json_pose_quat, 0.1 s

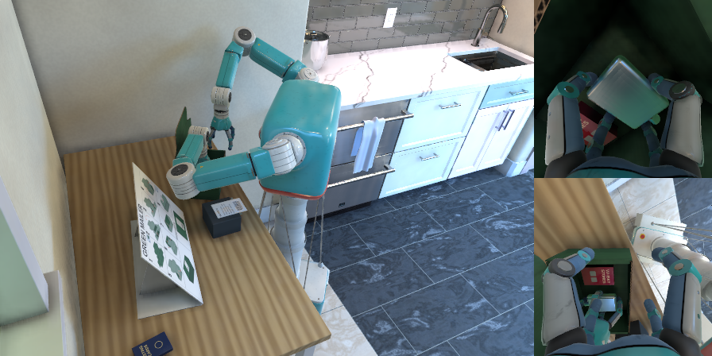R 346 -58 933, 0 0 -100, -83 56 0, 100, tips 0 -57 123, 57 0 123, 0 57 123, -57 0 124. L 385 92 831, -2 1 -100, -20 98 1, 59, tips 0 51 123, 52 0 123, 0 -22 123, -45 0 124. Base. Camera -99 1305 1870, 13 -78 -62, -97 -22 7
{"right": {"position": [0.346, -0.058, 0.933], "rotation": [0.001, 0.471, -0.882, -0.001], "gripper": 0.100, "thumb": [0.000, -0.057, 0.123], "index": [0.057, 0.000, 0.123], "middle": [0.000, 0.057, 0.123], "ring": [-0.057, 0.000, 0.124]}, "left": {"position": [0.385, 0.092, 0.831], "rotation": [0.008, 0.101, -0.995, -0.004], "gripper": 0.059, "thumb": [0.000, 0.051, 0.123], "index": [0.052, 0.000, 0.123], "middle": [0.000, -0.022, 0.123], "ring": [-0.045, 0.000, 0.124]}, "base": [0.000, 0.000, 0.000]}

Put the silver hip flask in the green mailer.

{"right": {"gripper": 0.101, "ring": [-0.058, 0.000, 0.123]}, "left": {"position": [0.385, 0.092, 0.819], "rotation": [0.007, 0.101, -0.995, -0.004], "gripper": 0.045, "thumb": [0.001, 0.031, 0.121], "index": [0.027, -0.001, 0.120], "middle": [0.007, 0.001, 0.111], "ring": [-0.041, -0.001, 0.124]}}
